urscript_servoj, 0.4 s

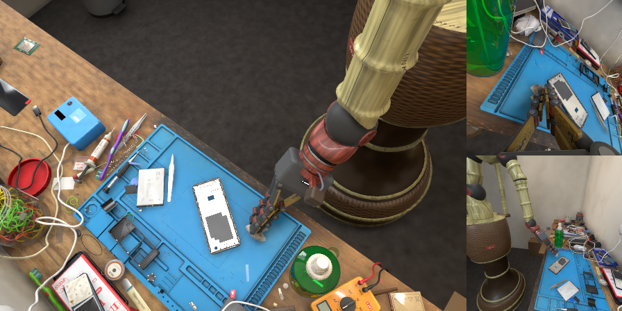R joints -46 15 72 82 -160 36 -51, 487 388 791, 63 36 -69, 78 -36 52, 2. Torso joints 266. Camera 487 560 1475, 5 -44 -90, -99 10 -10
servoj([-0.7957, 0.2560, 1.2620, 1.4344, -2.8009, 0.6281, -0.8851])
rq_move(252)
set_torso([0.266])

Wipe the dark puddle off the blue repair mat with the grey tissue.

servoj([-0.8545, 0.2806, 1.2393, 1.4196, -2.7203, 0.6210, -0.9123])
rq_move(245)
